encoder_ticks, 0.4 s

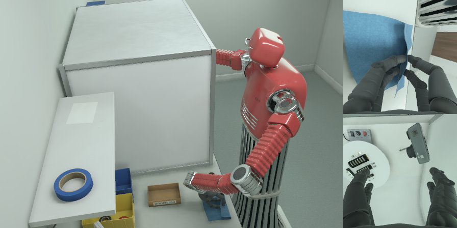R joints 81 52 -77 107 86 -97 -36, 477 -261 313, 0 0 -100, 0 100 0, 126, tips 18 -74 147, 18 74 147, -18 74 147, -18 -74 147. L joints 61 40 -102 86 96 -82 45, 310 238 20, -59 0 -81, -81 0 59, 0, tips 18 20 145, 18 6 142, -18 -7 149, -18 9 149. Torso joints 585. Camera 648 1299 1365, -9 -81 -58, -99 15 -5
2972,2643,1178,3266,3030,939,1637,126,18,-74,147,18,74,147,-18,74,147,-18,-74,147,2740,2503,883,3028,3136,1113,2563,0,18,20,145,18,6,142,-18,-7,149,-18,9,149,585

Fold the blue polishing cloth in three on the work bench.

2972,2643,1177,3266,3030,939,1636,126,18,-74,147,18,74,147,-18,74,147,-18,-74,147,2730,2486,883,2992,3149,1102,2543,0,18,11,142,18,16,136,-18,20,134,-18,-19,134,585
